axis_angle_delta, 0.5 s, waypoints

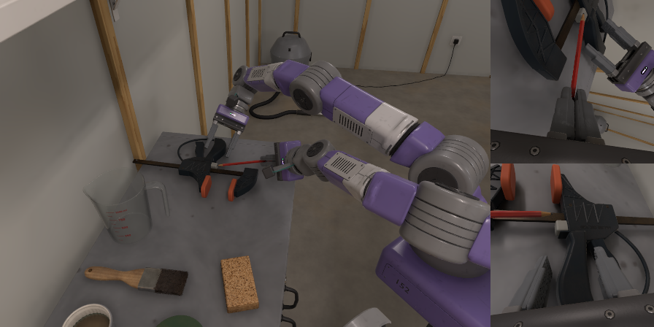R 228 -708 34, 69 30 -66, 64 -67 38, 56. L 165 -554 62, 4 -84 -55, -27 -54 80, 5. Camera 631 32 685, -43 -63 -65, -82 57 -2

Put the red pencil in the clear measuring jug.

right position: -0.4 0.2 1.2; rotation: -0.81 -0.53 -0.26 0.2
left position: 3.6 1.6 1.3; rotation: -0.28 -0.96 -0.03 16.7; gripper: 0.0
